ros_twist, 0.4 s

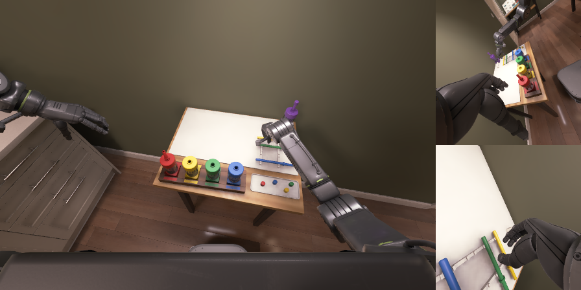R 589 -225 946, 4 -24 -97, 99 17 0, 22, tips 13 22 105, 20 56 105, 5 57 105, -8 33 56, -18 33 50. L 437 391 1167, 0 1 -100, -26 97 0, 81, tips 13 10 103, 18 -89 104, 3 -90 105, -11 -90 102, -24 -88 86. Base. Head 0 55. Camera 126 2 1558, 57 0 -82, 0 -100 0

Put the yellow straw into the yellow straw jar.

right_twist: {linear: {x: 0.062, y: -0.207, z: -0.079}, angular: {x: 0.44, y: 0.00, z: -0.54}}
right_gripper: {position: 0.022}
right_thumb: {thumb_x: 0.000, thumb_y: 0.000, thumb_z: 0.000}
right_index: {index_x: 0.000, index_y: 0.000, index_z: 0.000}
right_middle: {middle_x: 0.000, middle_y: 0.000, middle_z: 0.000}
right_ring: {ring_x: 0.000, ring_y: 0.000, ring_z: 0.000}
right_little: {little_x: 0.000, little_y: 0.000, little_z: 0.000}
left_twist: {linear: {x: 0.000, y: 0.000, z: 0.000}, angular: {x: 0.00, y: 0.00, z: 0.00}}
left_gripper: {position: 0.081}
left_thumb: {thumb_x: 0.000, thumb_y: 0.000, thumb_z: 0.000}
left_index: {index_x: 0.000, index_y: 0.000, index_z: 0.000}
left_middle: {middle_x: 0.000, middle_y: 0.000, middle_z: 0.000}
left_ring: {ring_x: 0.000, ring_y: 0.000, ring_z: 0.000}
left_little: {little_x: 0.000, little_y: 0.000, little_z: 0.000}
cmd_vel: {linear: {x: 0.000, y: 0.000}, angular: {z: 0.000}}
head: {pan: 0.00, tilt: 0.00}
